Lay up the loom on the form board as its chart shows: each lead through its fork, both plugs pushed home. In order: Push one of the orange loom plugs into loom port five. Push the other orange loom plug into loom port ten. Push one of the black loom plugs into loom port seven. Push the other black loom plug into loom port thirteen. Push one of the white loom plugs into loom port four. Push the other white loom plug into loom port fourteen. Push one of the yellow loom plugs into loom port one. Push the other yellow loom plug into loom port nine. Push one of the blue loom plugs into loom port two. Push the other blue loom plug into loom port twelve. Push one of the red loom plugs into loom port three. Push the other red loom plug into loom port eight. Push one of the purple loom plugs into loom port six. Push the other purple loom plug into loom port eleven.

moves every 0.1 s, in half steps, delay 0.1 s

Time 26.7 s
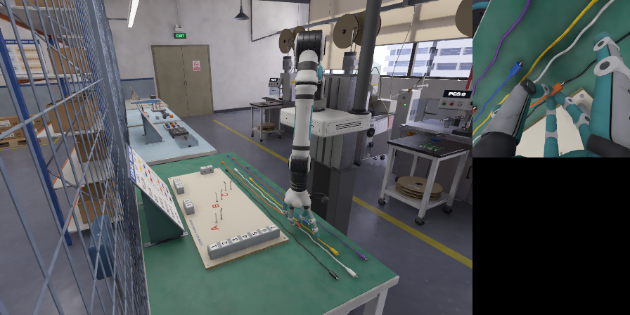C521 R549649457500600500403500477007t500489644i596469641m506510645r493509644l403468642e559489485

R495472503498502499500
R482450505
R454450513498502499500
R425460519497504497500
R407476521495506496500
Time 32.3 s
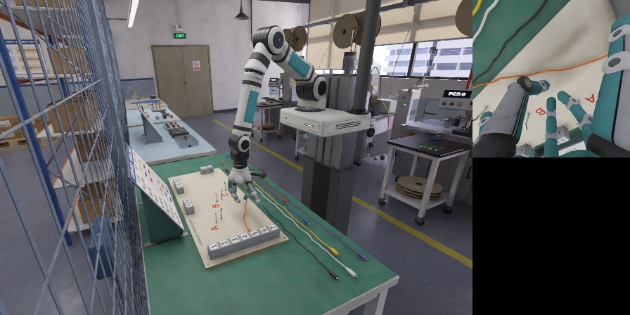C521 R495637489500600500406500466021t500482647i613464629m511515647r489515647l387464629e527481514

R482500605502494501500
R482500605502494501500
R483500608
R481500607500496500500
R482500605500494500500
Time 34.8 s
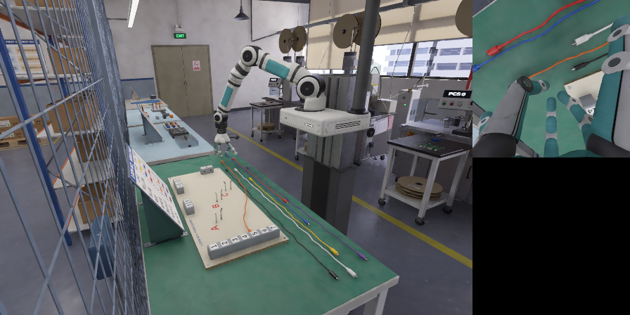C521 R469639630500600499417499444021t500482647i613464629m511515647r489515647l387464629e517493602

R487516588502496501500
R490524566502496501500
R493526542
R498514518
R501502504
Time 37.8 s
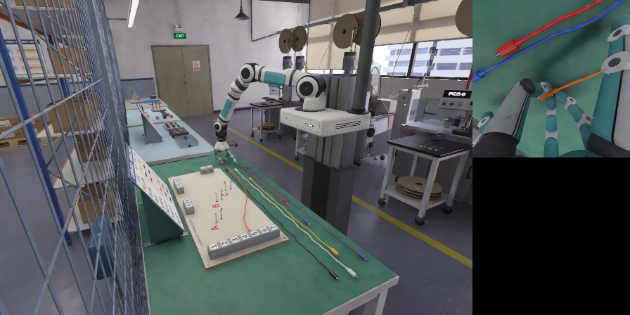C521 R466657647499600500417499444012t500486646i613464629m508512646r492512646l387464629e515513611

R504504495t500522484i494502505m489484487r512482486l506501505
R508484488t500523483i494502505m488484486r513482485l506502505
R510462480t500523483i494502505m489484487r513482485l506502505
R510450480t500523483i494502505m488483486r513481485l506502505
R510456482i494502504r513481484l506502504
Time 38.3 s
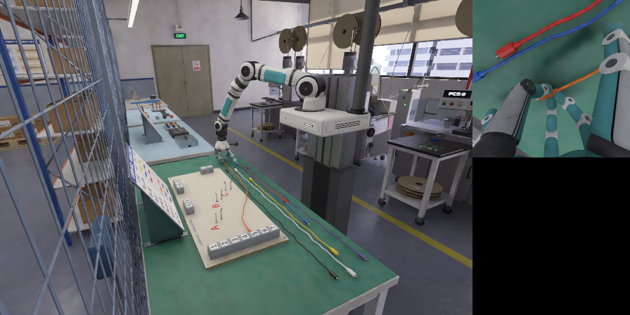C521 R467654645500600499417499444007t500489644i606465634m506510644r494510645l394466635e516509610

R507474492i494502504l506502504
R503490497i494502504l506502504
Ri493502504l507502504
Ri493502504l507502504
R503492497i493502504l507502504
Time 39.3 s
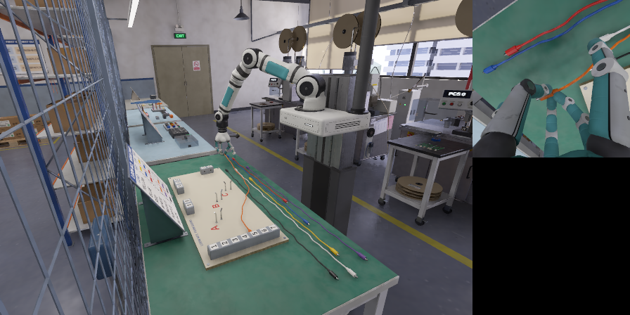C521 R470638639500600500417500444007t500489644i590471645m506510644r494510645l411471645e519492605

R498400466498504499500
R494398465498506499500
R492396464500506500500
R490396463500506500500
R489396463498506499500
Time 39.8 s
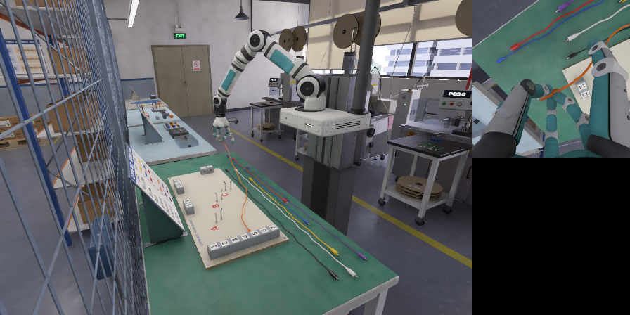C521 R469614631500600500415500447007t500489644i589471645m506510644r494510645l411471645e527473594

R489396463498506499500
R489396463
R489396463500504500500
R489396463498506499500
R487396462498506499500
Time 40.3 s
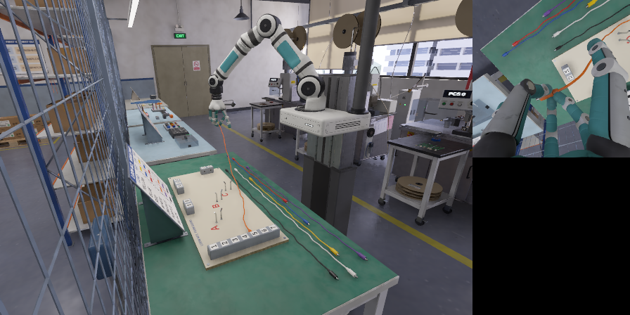C521 R465583620499600501412500452007t500489644i589471645m506510644r494510645l411471645e538459583

R484398464500506500500
R478402462
R471408459
R457420457499498502500
R442436459499494502500
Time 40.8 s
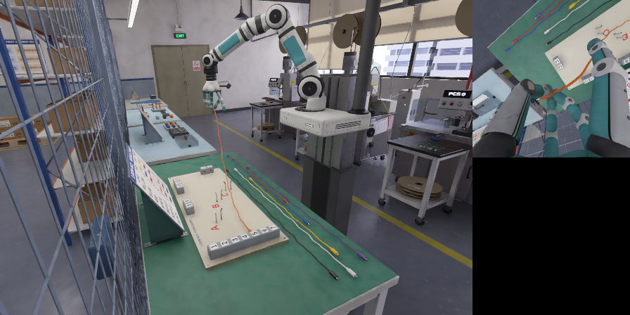C521 R459556609499600501411500455007t500489644i589471645m506510644r494510645l411471645e546452574

R430458461501488504500
R423480464501484504500
R418492466501484504500
R422500467501484504500
R439514468501486504500
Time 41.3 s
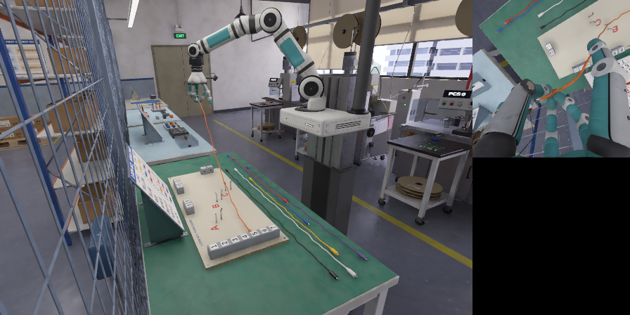C521 R439546599496600501416498446007t500489644i589471645m506510644r494510645l411471645e536457572

R462532467499490502500
R491546470498496499500
R509554471499498497500
R517558472499498496500
R518564470499494496500
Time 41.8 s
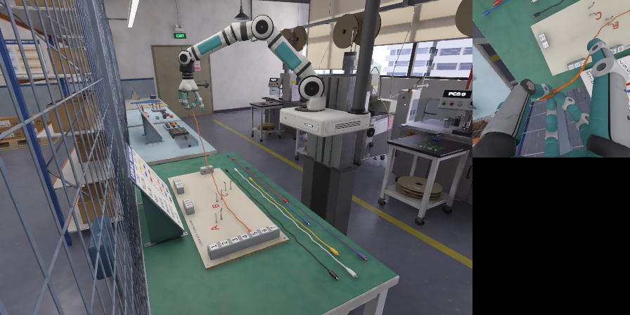C521 R430556590497600501421498439007t500489644i589471645m506510644r494510645l411471645e528463570

R516572469499484496500
R516576469499474497500
R515572473500466500500
R514566475500462500500
R512562474500462500500
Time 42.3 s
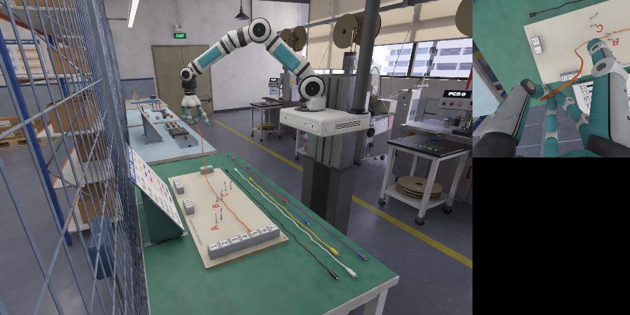C521 R434575582500600500433500426007t500489644i589471645m506510644r494510645l411471645e524466568

R512562476500464500500
R510564474500462500500
R508562473499462502500t500514489m489488489r512486488
R508560473499464502500t500489507i523492484m503506505r498505504l476492484
R506558473500464500500t500491505m502505503r499504502
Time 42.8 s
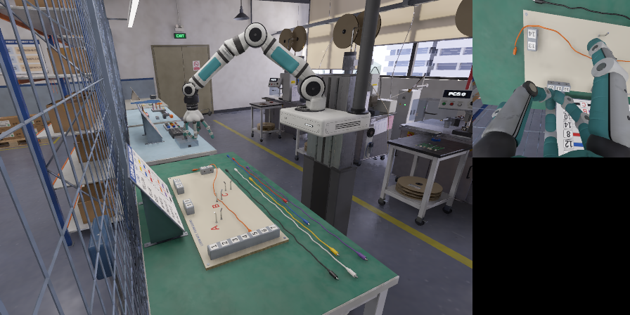C521 R436593575500600500464500407000t500497640i589471645m506505642r494505643l411471645e519471566

R505556472500462500500t500502499i516495490m495497498r505496497l484495489
R503556470500462500500t500496503i508498493m500503502r499502502l493498494
R501554469499462502500t500502499i502500499m498499499r502498499l499500499
R499554468499462502500t500508496i496501503m493493495r507493495l503501503
R499552468500464500500t500497502i502499499m500502501r500502501l499500499
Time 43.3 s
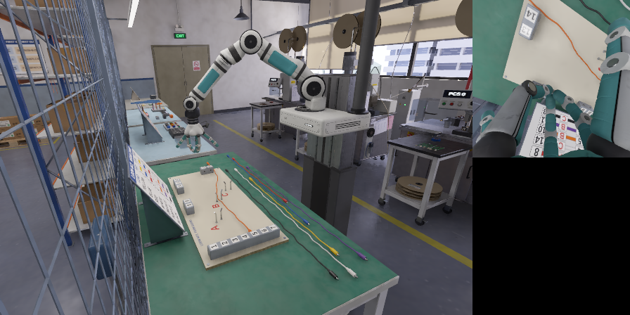C521 R437609567500600500499500400005t500490645i611464630m507508645r493508645l388464630e513479563

R498544472500470500500r499504502
R500522485500484500500l497499497
Rl497499497
R501496503499500502500
hold
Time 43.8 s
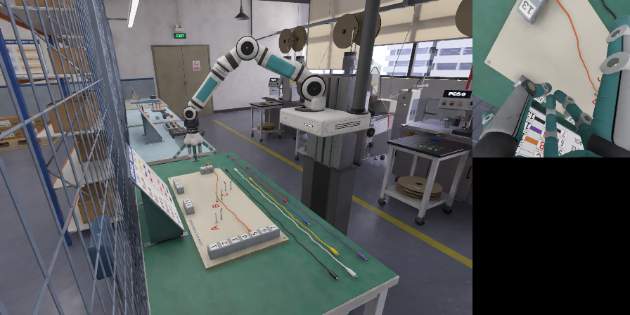C521 R436619561501600501520500402009t500488646i612463629m508510646r493510646l389464631e509484560

R502498501r500501500
R507502517500508500500t500496500m502503500r498504500
R514506544500522500500t500494500m503505500r497505500
R518508564500530500500
R520510571500534500500
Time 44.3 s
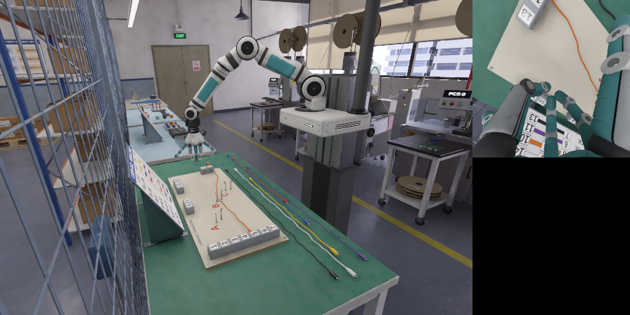C521 R437619566500600500513500401014t500484647i612463629m509512646r491512646l389464631e509484563

R522510572500534500500
R520510571500534500500
R520510569500534500500
R522510570500534500500
R522510572500534500500
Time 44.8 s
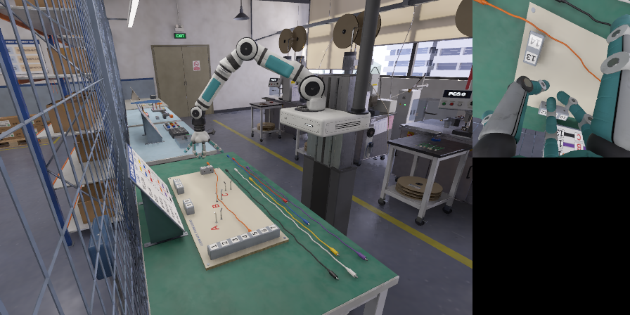C521 R442623585500600500481500402021t500481647i612463629m511515646r489515646l389464631e510485573

R520512571502534501500
R520512571502534501500
R520510569500534500500
R520508569500534500500
R520510569500534500500
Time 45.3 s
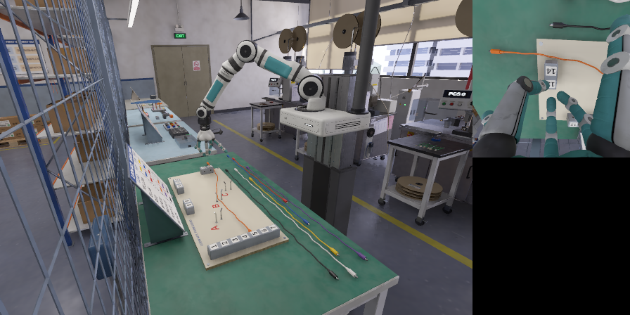C521 R447626605500600500450500413021t500481647i612463629m511515646r489515646l389464631e512487584

R521510567502532501500
R520508563502530501500
R514504544500522500500
R507502519500510500500
hold
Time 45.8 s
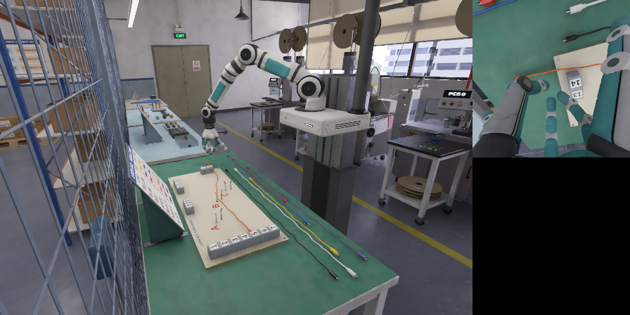C521 R452629622500600499428500431021t500481647i612463629m511515646r489515646l389464631e513490593

hold
R500498500
R492510520500504500500
R482524545500510500500
R475534559500512500500
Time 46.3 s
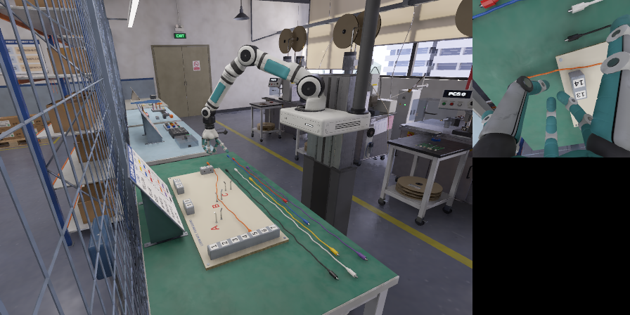C521 R451630624500600500426500432021t500481647i612463629m511515646r489515646l389464631e513492594

R471536566502514501500
R471538566501514503500
R472536564501514503500
R476532557500512500500
R479526546500510500500
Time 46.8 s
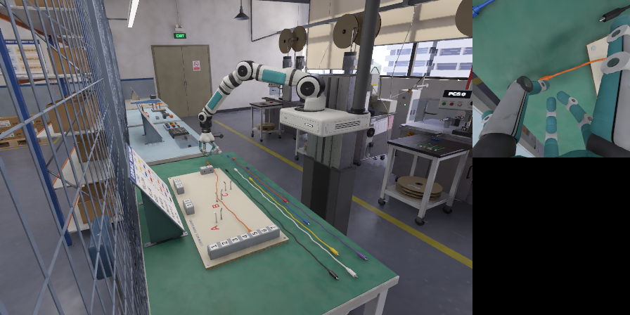C521 R443640641500600500418500442021t500481647i612463629m511515646r489515646l389464631e510512602

R490514526501506503500
hold
hold
hold
R507516485
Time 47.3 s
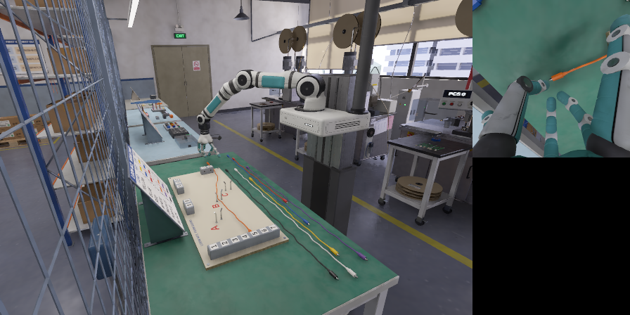C521 R440644648500600500416500446021t500481647i612463629m511515646r489515647l389464631e510521605

R511534472500502500500
R511546470
R510546476
R509540484
R504530493
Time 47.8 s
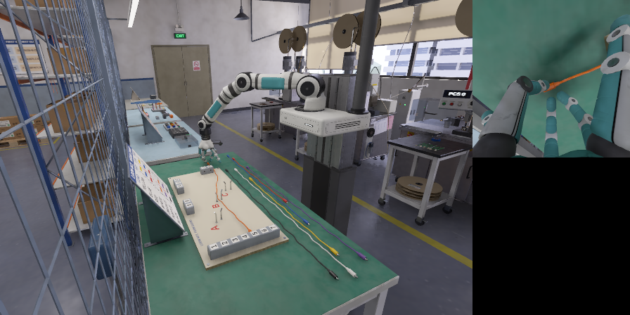C521 R441654642500600500415500447021t500481647i612463629m511515646r489515647l389464631e508525603

R503516499
hold
hold
Rr499501501
Rt500502501m499498501r501498501
Rt500504500m498497500r502497500
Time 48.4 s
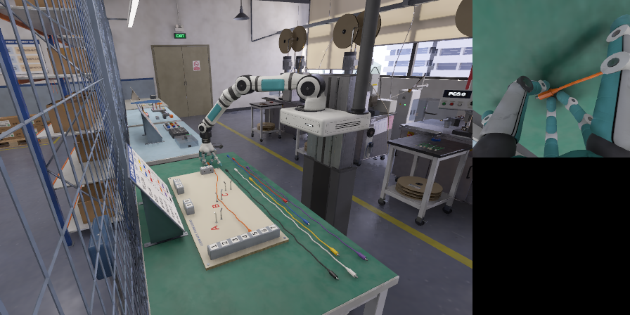C521 R442657642500600500415500447020t500482646i612463629m511515646r490515646l389464631e508528603

Rt500504500m497497500r502496500
Rt500504498m497497498r502496498l499499498
Rt500514492i496502504m492489493r508489493l501500501
Rt500523484i494502505m488483486r512483486l504501503
R506492494t500525482i494502505m487481485r513481484l505502505
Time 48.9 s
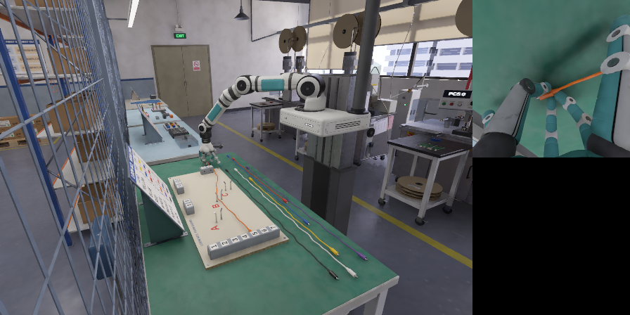C521 R441658642500600500415500447010t500487645i612463630m508511645r493511645l390464632e508528603

R510472487i494502505l507502505
R510454480i494502505r513481485l506502505
R510450480i494502505l506502504
R509462484i494502504l506502504
R504480493i494502504
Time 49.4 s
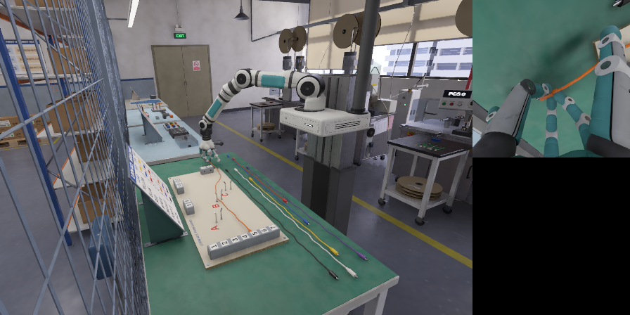C521 R443650638500600500415500447007t500489645i603467638m507510645r494510645l398467638e508518602

Rt500523483i495502503l505502503
Ri494502503m488483486r512482485l505502503
hold
R503490497i495501503l504501502
R506464487i495502502
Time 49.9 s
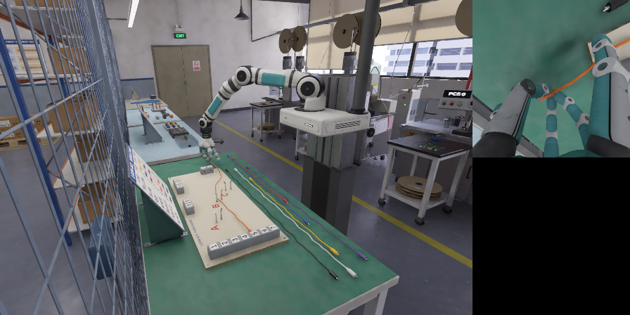C521 R443648638500600500415500447007t500489645i594470643m507510645r494510645l406469643e509515601

R510438476500496500500
R511416466500490500500i497501501l503501501
R511406457500486500500
R511402451500482500500
R511402445501478498500
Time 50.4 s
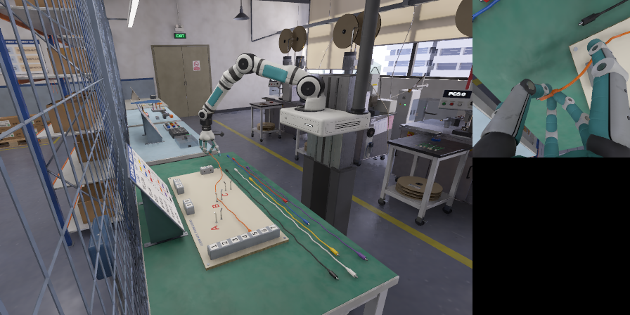C521 R445631631499600500419500442007t500489645i589471645m507510645r494510645l410471645e511498597

R512404443499476497500
R511408438498474499500
R506418428498472499500
R500436414501468498500
R492468403501464498500
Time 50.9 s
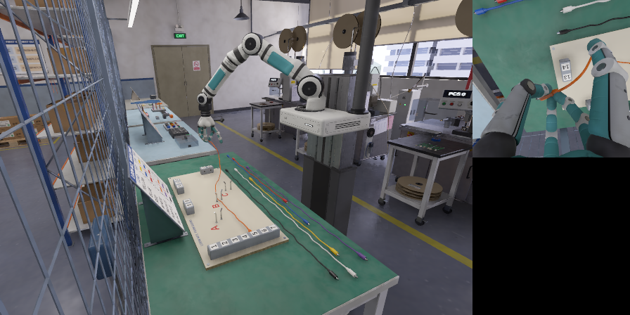C521 R447607614499600500435500424007t500489645i589471645m506510645r494510645l410471645e519477585

R485500399498464499500t500520486m490485488r510484488l501500501
R480530402498466499500t500515490i499500501m492489492r508488491
R477548407500468500500
R477554413500466500500
R481554421498464499500
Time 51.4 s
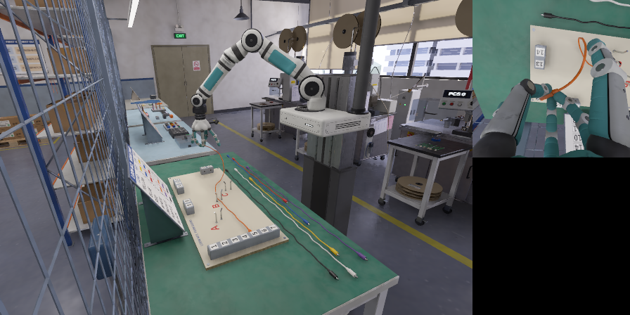C521 R442609588500600501462501407008t500488645i589471645m507510645r494510645l411471646e516477573

R485548428497464501500t500518488m491486490r510485489
R486540437499462502500t500520486i500500499m489485488r511484488l500500499
R488534446499462502500t500523483m488483486r512482485
R492532451500462500500
R494528458500462500500t500522484i501500500r512482486l499500500
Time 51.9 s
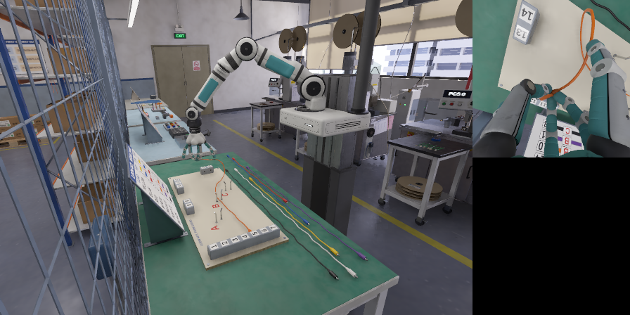C521 R437622569500600500497500400007t500489645i588471645m507510645r494510645l412471645e508486564

R495524463499464502500
R496524465497464501500
R494522465498462499500
R494526465500462500500
R489530461499464502500
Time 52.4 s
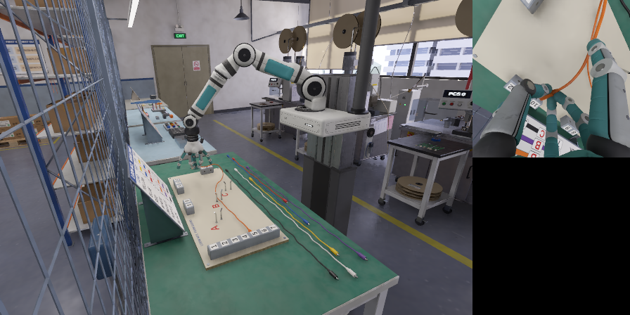C521 R435629558501600500532500405007t500489645i589471645m506510645r494510645l411471645e505492558

R482542457499470502500
R476552457500478500500
R478556470
R483554482t500519486m490485488r510484488
R490548493499504502500t500521485m489484487r511483487
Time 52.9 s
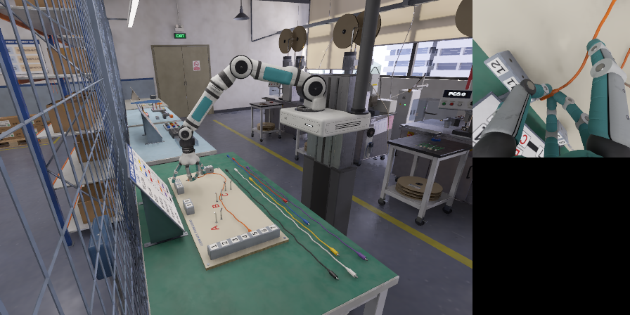C521 R430642547501600500554500416007t500489645i589471645m506510645r494510645l411471645e500505553

R497538497t500519487m490486489r510485488l501500500
R502520501499504502500t500515490m492488491r508487491
R502504501499502502500
hold
R502498501t500516490l499500500
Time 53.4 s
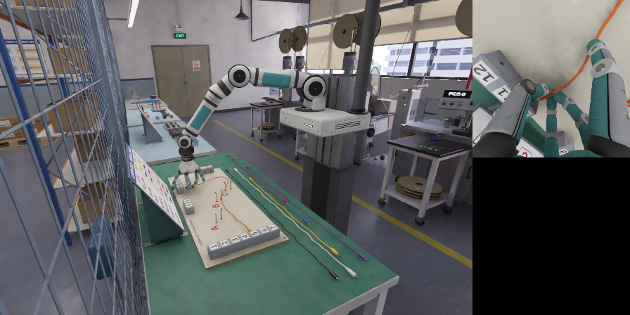C521 R428651546500600500552500414008t500488645i589471645m507510645r494510645l412471645e498513552

hold
hold
hold
R503498503
hold
hold
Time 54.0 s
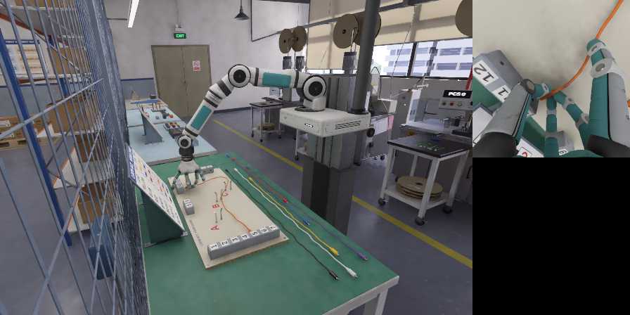C521 R429651546500600500552500415008t500488645i589471645m507510645r493510645l411471645e498513552

R500498500
R497498497500502500500
R494498494
R488498492
R483498493
